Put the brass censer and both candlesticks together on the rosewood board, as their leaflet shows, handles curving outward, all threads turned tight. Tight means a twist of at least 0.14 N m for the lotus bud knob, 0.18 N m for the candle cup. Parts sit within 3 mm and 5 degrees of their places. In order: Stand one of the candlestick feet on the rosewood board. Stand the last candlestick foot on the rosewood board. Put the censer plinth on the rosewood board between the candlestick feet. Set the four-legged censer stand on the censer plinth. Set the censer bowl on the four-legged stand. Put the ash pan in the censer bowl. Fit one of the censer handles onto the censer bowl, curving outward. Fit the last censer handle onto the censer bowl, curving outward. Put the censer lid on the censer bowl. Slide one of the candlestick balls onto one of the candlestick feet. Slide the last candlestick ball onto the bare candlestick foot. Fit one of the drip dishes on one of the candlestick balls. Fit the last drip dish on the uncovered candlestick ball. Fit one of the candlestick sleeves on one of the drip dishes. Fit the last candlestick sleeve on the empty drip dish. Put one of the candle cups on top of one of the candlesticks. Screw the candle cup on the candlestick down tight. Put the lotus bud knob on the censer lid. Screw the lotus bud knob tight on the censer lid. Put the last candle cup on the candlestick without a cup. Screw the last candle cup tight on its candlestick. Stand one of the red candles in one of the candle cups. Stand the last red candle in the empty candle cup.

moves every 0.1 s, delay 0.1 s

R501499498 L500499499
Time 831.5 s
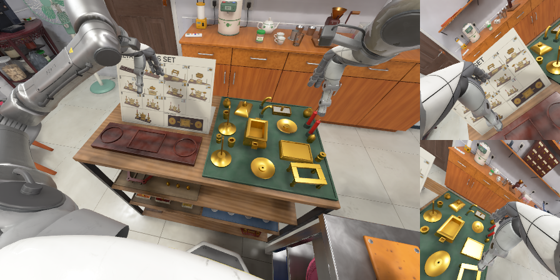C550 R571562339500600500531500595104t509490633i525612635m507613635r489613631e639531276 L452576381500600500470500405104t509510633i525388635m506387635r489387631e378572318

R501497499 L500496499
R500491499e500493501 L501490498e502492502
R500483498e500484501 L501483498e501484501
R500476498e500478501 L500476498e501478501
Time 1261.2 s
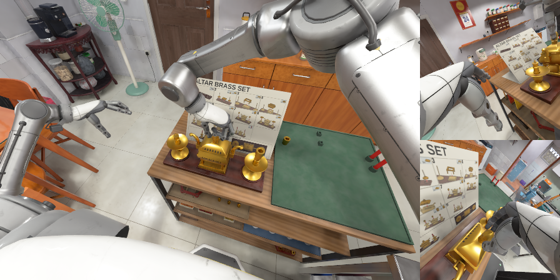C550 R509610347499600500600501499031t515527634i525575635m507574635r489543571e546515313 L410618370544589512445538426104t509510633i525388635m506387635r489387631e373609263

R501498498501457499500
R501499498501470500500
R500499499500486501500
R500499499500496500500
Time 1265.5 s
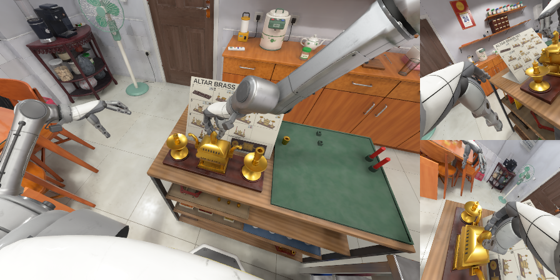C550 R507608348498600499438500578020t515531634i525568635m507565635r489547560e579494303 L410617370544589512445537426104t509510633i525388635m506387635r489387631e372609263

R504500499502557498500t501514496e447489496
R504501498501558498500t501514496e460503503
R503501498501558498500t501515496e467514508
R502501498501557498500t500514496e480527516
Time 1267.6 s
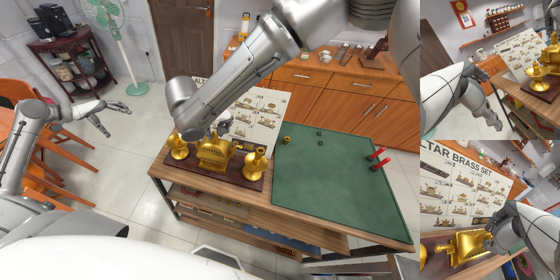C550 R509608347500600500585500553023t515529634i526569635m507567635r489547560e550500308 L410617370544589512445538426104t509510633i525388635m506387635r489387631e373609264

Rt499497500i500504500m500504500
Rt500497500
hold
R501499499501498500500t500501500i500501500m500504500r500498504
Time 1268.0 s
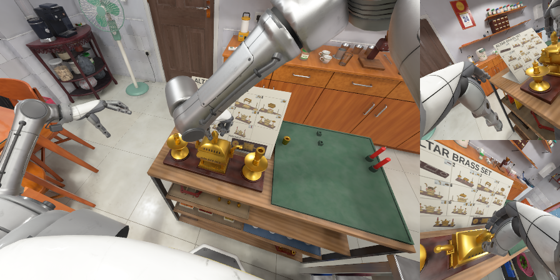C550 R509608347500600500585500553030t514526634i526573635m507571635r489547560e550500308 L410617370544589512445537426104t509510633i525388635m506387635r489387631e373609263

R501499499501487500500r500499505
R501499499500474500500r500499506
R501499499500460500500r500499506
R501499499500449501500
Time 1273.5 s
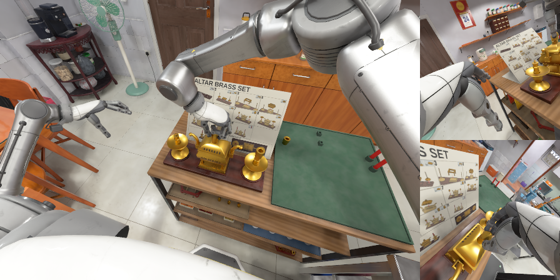C550 R508608347500600500598500480020t515529634i526566635m507565635r489544565e547517314 L410617370544589512445537426104t509510633i525388635m506387635r489387631e373609263

R501501500500557501500t500514497r500501497
R502501500500557500500t500513497r500501498e517526506
R502501500500557500500t500513497
R502501500500557501500t500513497r500502499
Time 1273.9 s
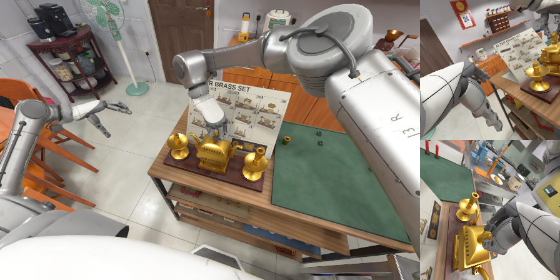C550 R508608347500600501551500414020t515529634i526567635m507565635r489545561e552529317 L410617370544589512445538426104t509510633i525388635m506387635r489387631e373609263

R502501500500557501500t500513497
R503501500500557501500t500513497
R503501499500557501500t500513497e553498495
R503500499500557501500t500513496
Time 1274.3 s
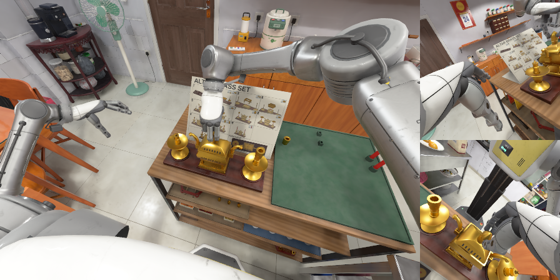C550 R507608347501600501462501408020t515530634i526567635m507565635r489547560e575531317 L410617370544589512445538426104t509510633i525388635m506387635r489387631e373609263

R503500499500558502500t500513496
R503500499500558502500t500513496
R504500499500557502500t500513497e538476483
R503500498500557501500t499513497e524466483
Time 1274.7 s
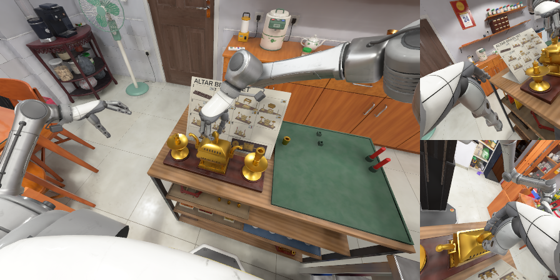C550 R507608348501600500410501457020t515529634i526567635m507565635r489547560e591527312 L410617370544589512445538426104t509510633i525388635m506387635r489387631e373609263

R503500497500557501500t499513497
R502500497500557501500t499513497
R501500496500557501500t499513497
R500499496501556501500t499513497e430439487
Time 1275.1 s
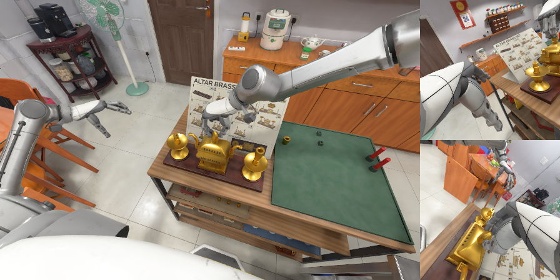C550 R507608348500600499407501538020t515530634i526567635m507565635r489547560e592507306 L410617370544589512445537426104t509510633i525388635m506387635r489387631e372609263

R500499498501557500500t499513496e427454488
R503500499501558499500t499514496e433472490
R505501499501558498500t499515496m500496498e444487495
R504501498501557498500t499514496e458502501
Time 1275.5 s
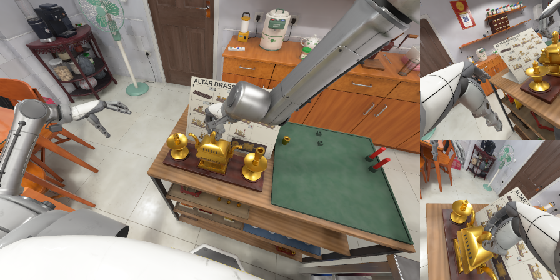C550 R507608348498600499465500594020t515529634i526566635m507564635r489547560e566487301 L410617370544589512445538426104t509510633i525388635m506387635r489387631e373609264

R503500497501557498500t499514496e473516510
R502501497500557498500t499514496e483529517
R502500497499555498500t499514496e477527514
R501500496499546498500t499514496
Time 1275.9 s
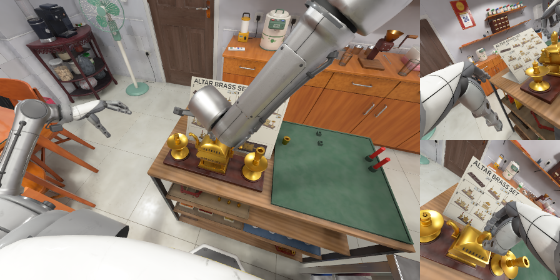C550 R508608348498600500546500589019t515529634i526566635m507564634r489547560e556493305 L410617370544589512445537426104t509510633i525388635m506387635r489387631e373609264

R500500496500535498500t499514496e485523510
R500500497500520499500t499514497e497521510
R501501498500508499500t498513497
Rt498512497
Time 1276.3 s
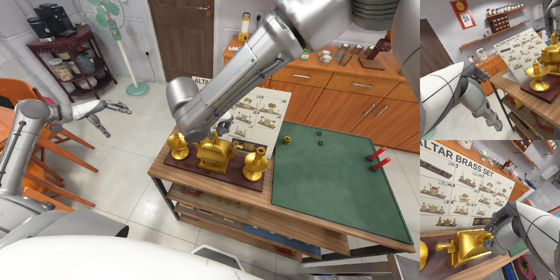C550 R509608347500600500584500554019t515530633i526567635m507564634r489547560e551500308 L410617370544589512445538426104t509510633i525388635m506387635r489387631e373609263

Rt498513497
Rt498513497
Rt498513497
Rt498510497i499494498m500497499
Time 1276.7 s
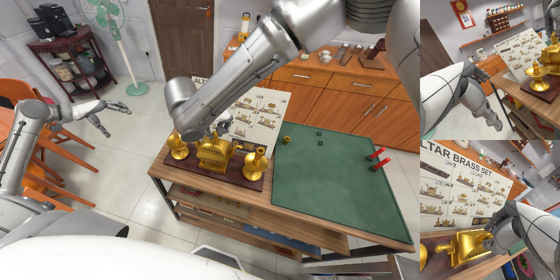C550 R508608347500600500585500553019t515530634i526567635m507564634r489547560e550501308 L410617370544589512445538426104t509510633i525388635m506387635r489387631e373609264

Rt499503500i500498500m500499500
Rt500499500i500501500m500501500
hold
Rt500499500i500501500m500501500
Ri500501500m500501500
Rt500497500i500503500m500504500
Rt499496500i500504500m500505500
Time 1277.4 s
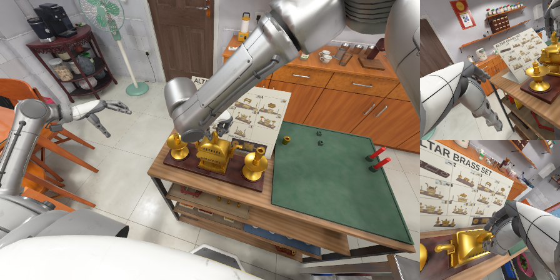C550 R508608347500600500585500553024t515528634i526569636m507566635r489547560e550501308 L410617370544589512445537426104t509510633i525388635m506387635r489387631e373609263

hold
Rt500500499i500503500m500505501r500498504
R501499499500498500500t500502500i499502500r500499505
R501499499500487500500t500503500r500499506
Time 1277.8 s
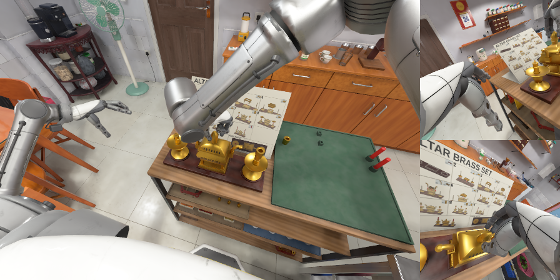C550 R508608347501600500585500553032t514525634i526573636m507572635r489546562e550501308 L410617370544589512445538426104t509510633i525388635m506387635r489387631e373609263

R501499499500474501500r500499506
R502498499500460501500r500499505
R502499499500449500500r500498504e540495499
R502499498500445501500r500499502
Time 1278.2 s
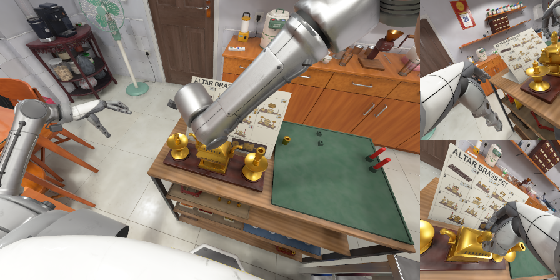C550 R508608348501600500553500585031t515527634i525574636m507574635r489544570e557499308 L410617370544589512445538426104t509510633i525388635m506387635r489387631e373609263

R501499498500443501500e555505498
R501500499500443501500
R501500499500443501500e553512495
R502500499500443502500
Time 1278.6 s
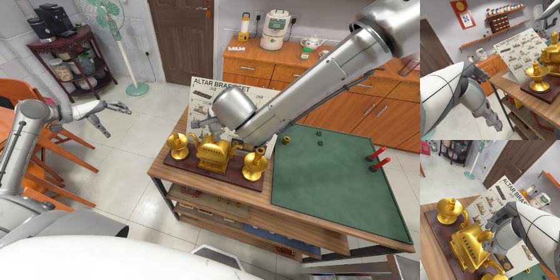C550 R508609348502600500473501596031t515527634i525574636m507574635r489543571e578500307 L410617370544589512445538426104t509510633i525388635m506387635r489387631e373609263

R502499498499443502500
R501499499499444501500
R500498499500443501500
R500499499499443501500e485507508
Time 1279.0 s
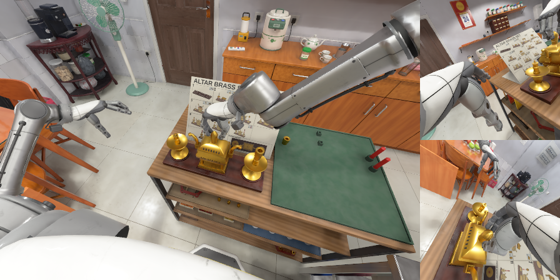C550 R507609348501600501411501545031t515527634i525574636m507574635r489543571e589502305 L410617370544589512445538426104t509510633i525388635m506387635r489387631e372609263

R501499499499443501500
R503500500499444500500
R502499499499444500500
R501499498499443500500
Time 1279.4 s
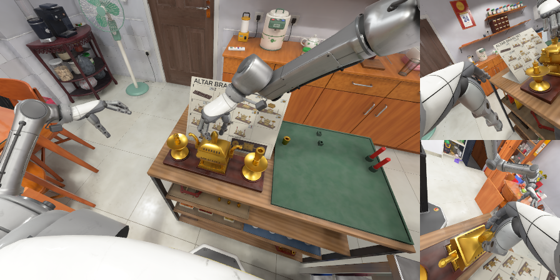C550 R508609347500600502407500464031t515527634i525574636m507574635r489543571e581506309 L410617370544589512445537426104t509510633i525388635m506387635r489387631e372609263

R500499498499443499500e458534517
R499499498499443499500e464542515
R500500499499444498500
R502500499500444498500
